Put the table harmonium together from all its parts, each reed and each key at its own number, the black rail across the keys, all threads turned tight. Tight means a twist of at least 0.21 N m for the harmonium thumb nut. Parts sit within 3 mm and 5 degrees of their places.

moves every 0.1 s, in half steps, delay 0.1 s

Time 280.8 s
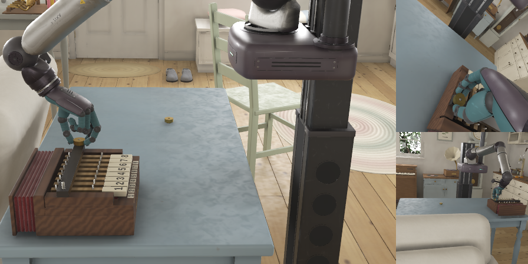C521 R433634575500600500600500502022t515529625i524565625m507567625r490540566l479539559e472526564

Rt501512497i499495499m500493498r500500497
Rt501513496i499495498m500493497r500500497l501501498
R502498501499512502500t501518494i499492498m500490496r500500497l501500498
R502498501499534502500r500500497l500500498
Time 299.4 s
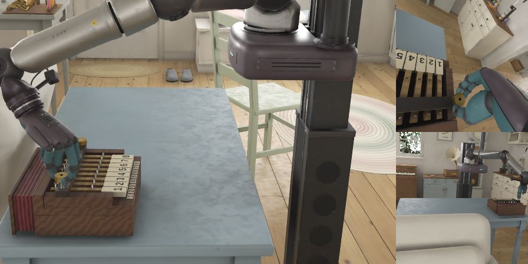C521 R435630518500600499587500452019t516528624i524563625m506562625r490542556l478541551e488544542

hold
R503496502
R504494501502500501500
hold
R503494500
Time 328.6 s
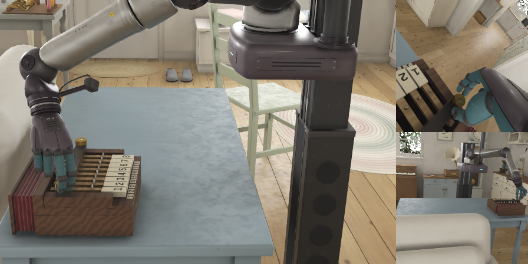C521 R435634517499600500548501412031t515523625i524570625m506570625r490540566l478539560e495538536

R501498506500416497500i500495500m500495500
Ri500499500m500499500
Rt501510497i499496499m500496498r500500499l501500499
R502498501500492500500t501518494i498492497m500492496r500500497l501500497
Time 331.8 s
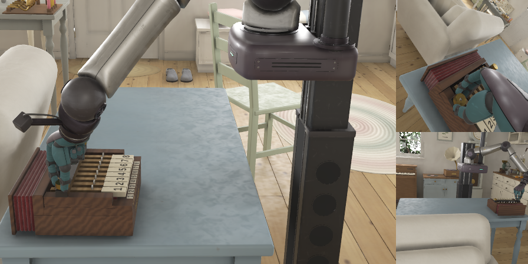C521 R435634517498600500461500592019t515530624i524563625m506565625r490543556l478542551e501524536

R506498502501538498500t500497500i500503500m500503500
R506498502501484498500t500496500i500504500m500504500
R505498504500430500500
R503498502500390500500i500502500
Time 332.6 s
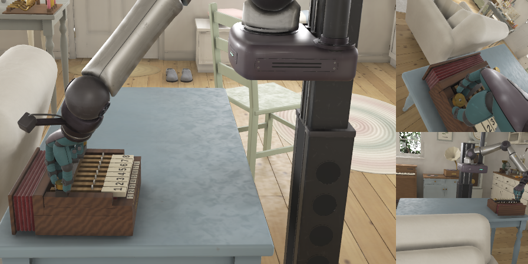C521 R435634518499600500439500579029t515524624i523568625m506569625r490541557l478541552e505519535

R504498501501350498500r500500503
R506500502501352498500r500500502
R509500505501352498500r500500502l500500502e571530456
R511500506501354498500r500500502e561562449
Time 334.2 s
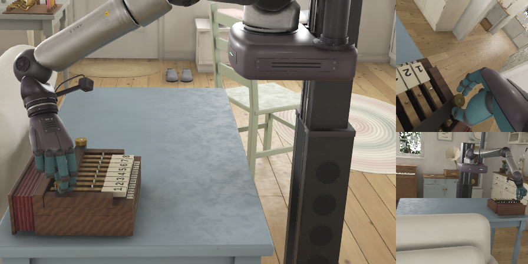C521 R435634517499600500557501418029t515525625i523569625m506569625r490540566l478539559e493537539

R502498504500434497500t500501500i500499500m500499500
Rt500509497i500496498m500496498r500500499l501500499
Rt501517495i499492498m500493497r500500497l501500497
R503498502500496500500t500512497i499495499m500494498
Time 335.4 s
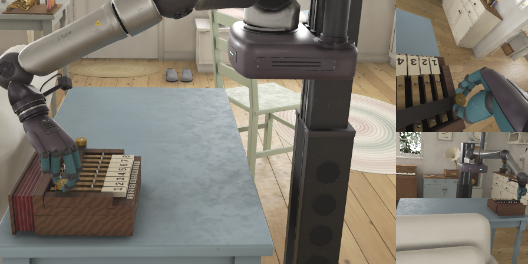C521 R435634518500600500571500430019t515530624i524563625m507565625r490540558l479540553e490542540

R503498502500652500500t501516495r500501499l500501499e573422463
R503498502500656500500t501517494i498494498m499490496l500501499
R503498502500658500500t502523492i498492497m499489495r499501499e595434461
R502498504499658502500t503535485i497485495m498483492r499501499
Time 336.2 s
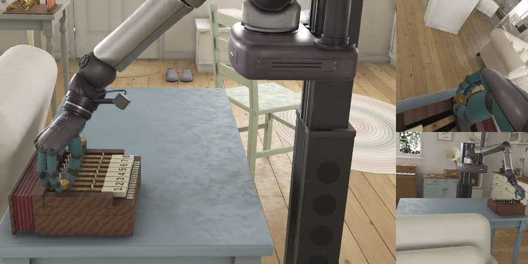C521 R436634517500600500427500431017t515530624i523562625m506564625r490542556l478542551e514522530

R501498506500646503500m499480490
R502496504500634503500
R502496504502620501500t504536483i497485494m500481491r500500499e450474534
R503496505503606500500t506539481i497484494m501480490
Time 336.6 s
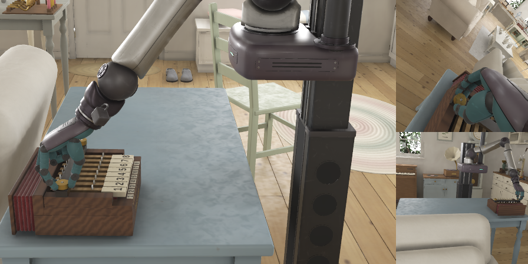C521 R435634517499600499400499499017t514531624i524561624m504564625r490543556l478542551e515512533

R503496505501594498500t508539481
R502496507501570498500m499478490
Rt513538481m497477489
R504496508
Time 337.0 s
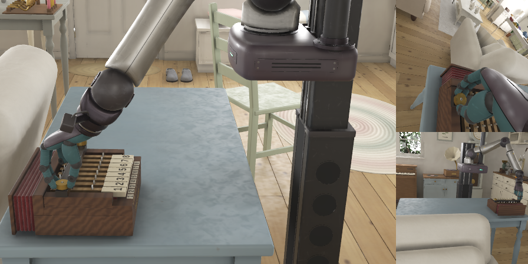C521 R435634517499600499411500545015t508533623i526561625m505565625r490543556l478542551e510512536

Rt514537481i495483493
hold
Ri494481491m506482490
R501496508502502501500
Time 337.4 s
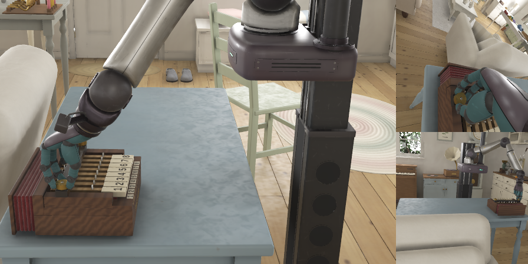C521 R436634517500600499413500549013t511533623i526562625m499561624r490543556l478542551e509513536

R501496508502510501500
R501496506502522501500
R501496506501532498500
R500496500500536500500t510537481i497476491m499483492
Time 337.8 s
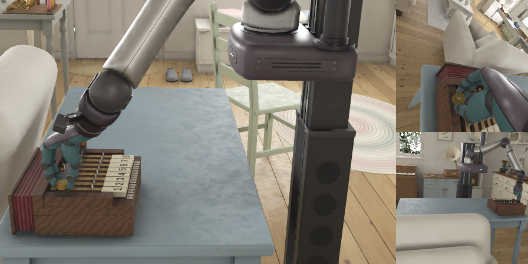C521 R436634518499600500416499554016t514532624i522565625m506562624r490543556l478542551e509514535

R500496500500540500500
R500496500500540500500
R500496503500534500500
hold
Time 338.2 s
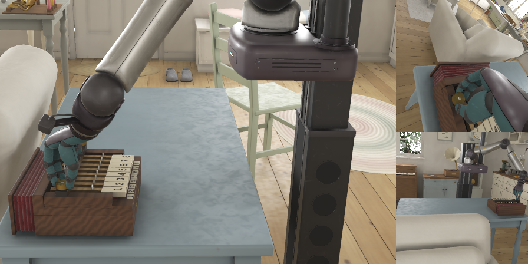C521 R436634518499600500427499568015t511533623i523565625m504561624r490543556l478542551e507517535

R499496502t513537481i496475490
hold
hold
Rt515537481i498475490m502487494
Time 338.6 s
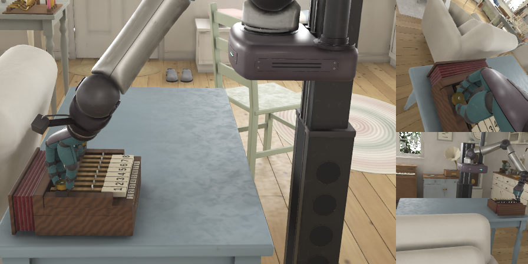C521 R436634518500600501433499574014t511533623i522565625m504559624r490543556l478542551e506518535

hold
R500496500500506500500
R497496498499514502500
R497496498499522502500
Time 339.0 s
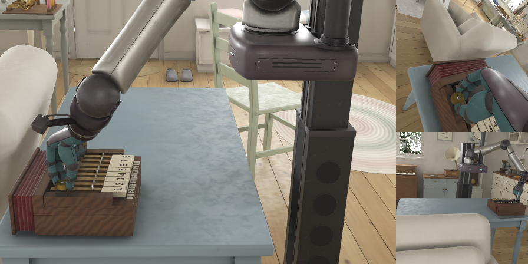C521 R436634518500600501434499575014t513533624i524565625m507559624r490543556l478542551e506518535

R497496498499526502500i496474489m499487493e482516503
R497496498498522499500
hold
Rt515537480i487474487m498489494
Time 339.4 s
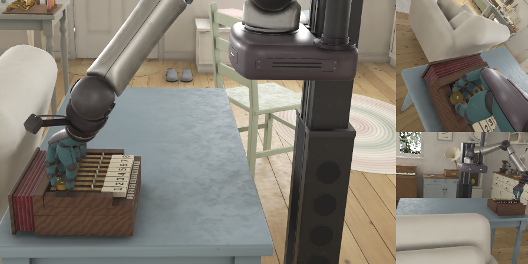C521 R437634519500600501444499583010t512534623i533561624m507557623r490543556l478542551e504520535

R492496497499502502500
hold
R496496499t518537480i492474488m500490495
R502498501500500500500
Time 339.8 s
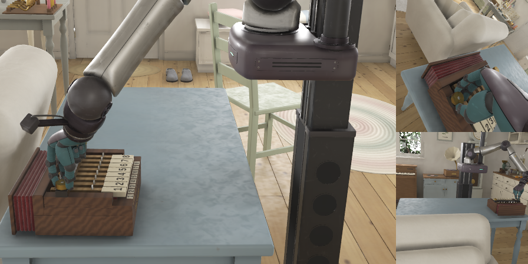C521 R436634518500600501446499584012t511534623i527563625m505557623r490543556l478542551e503521536

hold
Ri502476491m501493497
Rt512535481m501501501
Rt510533482i503476491m500497498
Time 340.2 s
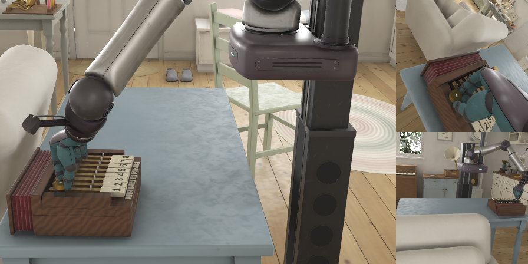C521 R437634518501600501446499584006t519536623i520566625m506549619r490543556l478542551e504521535

Rt504517493i499487496m500498498
Rt497499500i496498499m500499499
Rt497497500i496501499m500504501
Rt498495500i498502500m500506502
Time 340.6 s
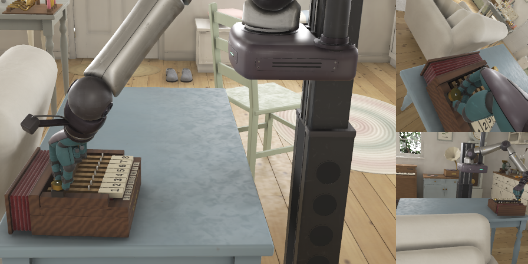C521 R437634518500600501446499584008t519535623i520568626m506548618r490543556l478542551e503521535

Rt499488500i499509500m500515503r500499502l500499501
Rt498487501i501510500m500517505r500497503l501498505
Rt498491501i502507500m500517505r500498506l500499503
Rt499497501i503498500r500499504l501499506
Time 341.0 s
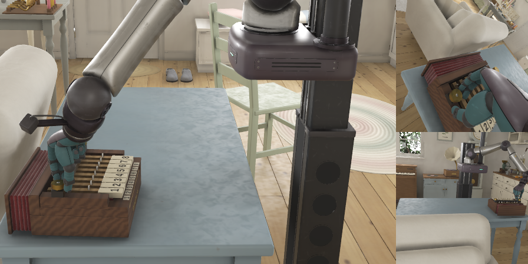C521 R436634518500600501446499584033t516523624i520577626m506564623r490540558l478540554e503521536

R500498503499492502500i503494500l500499504
R499496502499480502500t499501500m501502501r500500502
R497496500499462502500r500500502l500500502
R497496500500444500500i501499500r500500502
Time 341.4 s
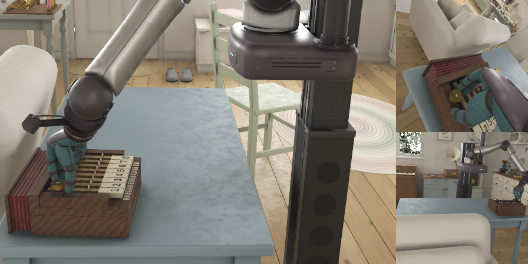C521 R436634518500600500441499581035t515522624i523573626m506571625r490540562l478539558e504520536

R500496503500436500500r500500502l501500501
R503498502500438500500r500500502
R504496501500452500500r500500502
hold
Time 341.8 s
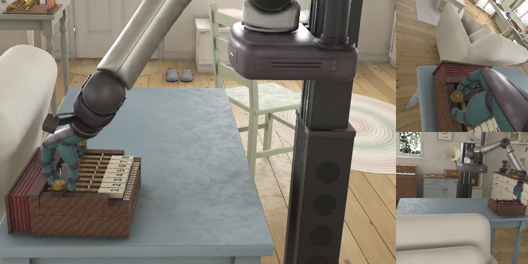C521 R436634518500600500419500559035t515522624i524572626m507572625r490540565l479540559e507515536

hold
hold
hold
Ri500498499
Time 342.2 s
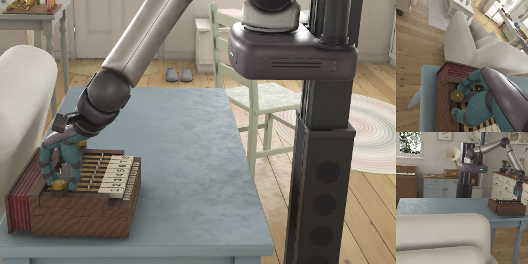C521 R436634518500600501414500552035t515522624i524573625m507572625r490540566l479540559e508513536

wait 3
Ri500498500
R503498500
Ri500497500
hold
hold
R493498499i499497500
R487498497t500504500i499498500m500495500
Ri500499500
R492500501t500504500m500494500
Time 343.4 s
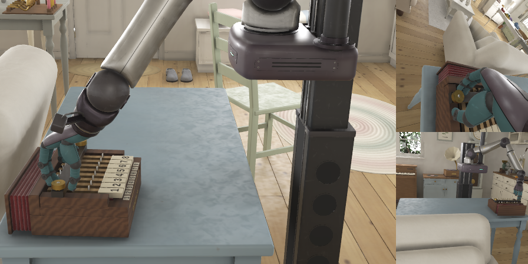C521 R435634517500600500415500552034t515523624i523572626m507571626r490540566l479540559e508514536

Rt500504500i500501500m500497500
Ri500501500m500500499
Rt500503500m500501500
Rt500503500
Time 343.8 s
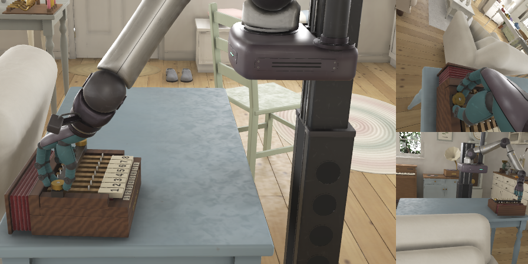C521 R434634517500600501415500552026t515528624i524572626m506566625r490540566l479540559e507514536

Rt500504500
Rt500505499i500496499m500497499
Rt501515495i499491498m499492497r500501498l500500498
R500498503499502502500t502518494i499490498m499490496r500500497
R500496503499514502500t502519493i499492498l501500497
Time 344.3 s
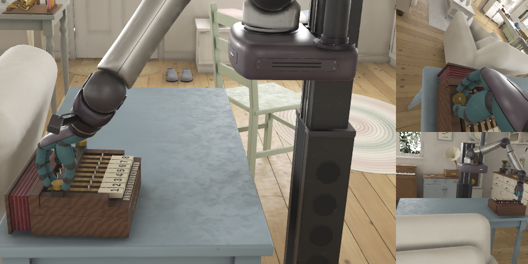C521 R434634517500600501415500552023t515530624i524570625m506567625r490540566l479540559e507515536

R500496503499528502500t503522492i499492498m500489496r500500497
R500496503500540500500t503526489i499490497m500488495r500500497l501500498
R500496503498546499500t504529487i499488496m500486494r500500497l500500498
R500496503498550499500t506532485i498486496m499484493r500500497l500500498
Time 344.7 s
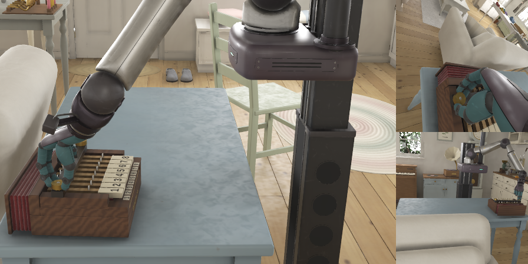C521 R434634517499600500420499560019t514532624i523567624m506565625r490540562l479540556e506516536

R500496503500550500500t508535482i498485495m499482492l500500498
R502496504500552500500r500501497l500501498
R502496504500548500500t511535482l500501498
R501496506500538500500m500481491l500501498
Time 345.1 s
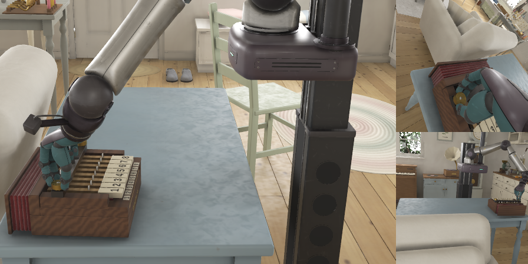C521 R434634517500600500435500576017t510533623i524565624m505565625r490540559l479540554e504520535

hold
Rt515535482r499501499l500501499
hold
hold
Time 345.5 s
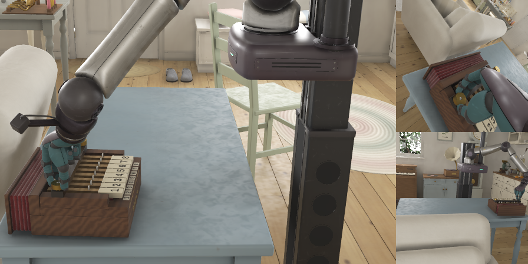C521 R433634517499600500450500587016t508534623i525564624m507565625r490541557l478541551e502523535

Rt517535482r500502499
Rt514527489i497490497m499485494r500501499
Rt505510497i499497499m499495498r500499500
Rt500499500i500501500m500501500
R502496504t500497500i500503500m500503500
Rt500496500i500505500m500505500
Rt504493500i500507501m500505500r500499502l501498502
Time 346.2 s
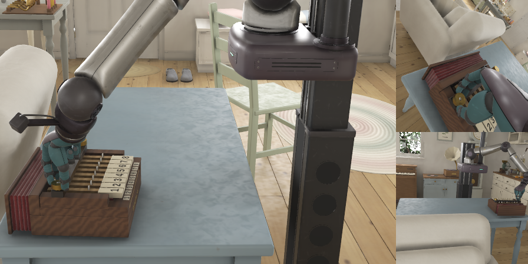C521 R433634517499600500451500587021t507530623i525565624m507567625r490541556l478542551e502523535

Rt507493501i500504501m499501500r500499506l501497503
Rt506496501i499500501r500499505l500499504
Rl500499503
R503496502r500501504
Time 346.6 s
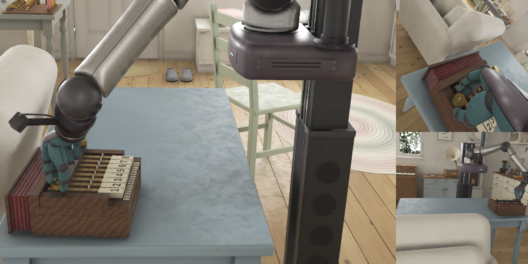C521 R433634517499600500451500587032t513523624i524571625m506570625r490540561l479539554e502523536

R503494502t501501500l500500502
R502482501r500501503l501500502
R502466501t501494500i500507500m500507500r500500502
R502432501t501486500i500515500m500515500l501500502
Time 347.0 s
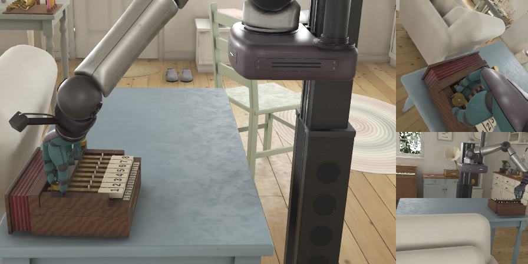C521 R434633517500600500451500587031t514524624i524569625m506569625r490541565l478539557e502523536

R503400502e511432522
R503378502m500508500l500500502
R503372502
R502390504
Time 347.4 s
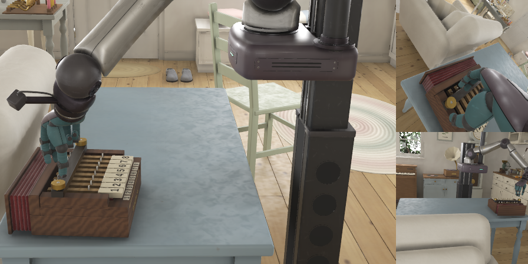C521 R434621517499600500451500587058t515511624i524584625m506584625r490540566l479539559e504514538

R502418504
R502450504
hold
hold
